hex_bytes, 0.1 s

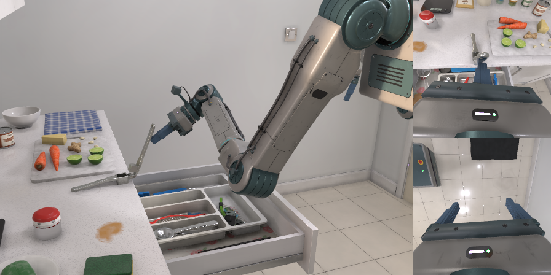R 533 386 1614, -25 96 9, -37 -18 91, 110. L -156 436 1178, -80 58 -18, -22 0 98, 0. Camera 702, 0 34 94, 100 -1 0

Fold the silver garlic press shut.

80080080080080080000087E7DD883800800800FFF
